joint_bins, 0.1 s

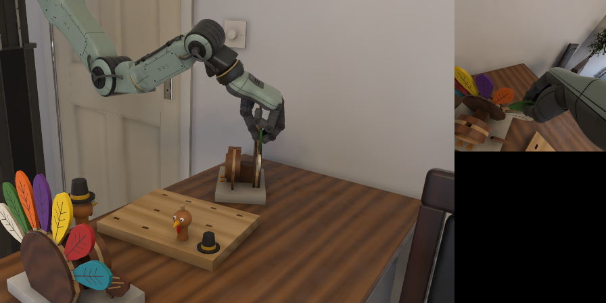R joints 26 45 71 30 -88 -22, 772 -193 193, 0 24 -97, 99 12 3, 1, tips 19 44 148, 31 63 150, 8 65 150, -14 51 67. Torso joints 635. Camera 925 -1183 477, -22 92 -32, 97 24 4

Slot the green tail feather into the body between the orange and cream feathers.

128 128 128 128 128 128 0 128 128 128 128 128 128 128 128 128 128 128 128 128
